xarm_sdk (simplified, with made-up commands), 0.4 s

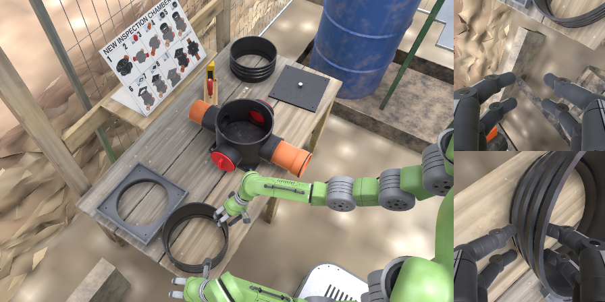R 623 62 99, 23 41 -88, 44 77 47, 31, tips 18 -23 146, 18 24 146, -18 24 146, -18 -24 146. L 552 397 322, 55 14 -82, -73 -39 -56, 33, tips 18 24 146, 18 -25 147, -18 -24 146, -18 24 147. Base. Camera 303 534 1474, 30 -46 -83, -84 -55 0
right.set_servo_cartesian([623.1, 61.9, 98.7, 151.9, 0.1, 150.3])
right.set_gripper_position(210)
right.move_thumb(18.3, -22.9, 146.3)
right.move_index(18.4, 24.3, 146.3)
right.move_middle(-18.4, 24.1, 146.1)
right.move_ring(-18.4, -24.4, 146.1)
left.set_servo_cartesian([551.6, 396.6, 321.8, -145.7, -6.4, -66.3])
left.set_gripper_position(221)
left.move_thumb(18.4, 24.3, 146.3)
left.move_index(18.4, -24.5, 146.7)
left.move_middle(-18.4, -23.7, 146.4)
left.move_ring(-18.4, 24.0, 146.6)
base.move(0.0, 0.0, 0.0)

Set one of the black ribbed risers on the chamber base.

right.set_servo_cartesian([623.0, 61.8, 98.8, 151.9, 0.1, 150.3])
right.set_gripper_position(131)
right.move_thumb(18.3, -17.4, 146.3)
right.move_index(18.4, 18.1, 146.2)
right.move_middle(-18.4, 17.9, 146.1)
right.move_ring(-18.4, -18.2, 146.1)
left.set_servo_cartesian([551.5, 396.5, 321.9, -145.7, -6.4, -66.3])
left.move_thumb(18.4, 24.4, 146.3)
left.move_index(18.4, -24.4, 146.7)
left.move_middle(-18.4, -23.9, 146.4)
left.move_ring(-18.4, 23.4, 146.3)
base.move(-0.1, 0.0, 0.0)
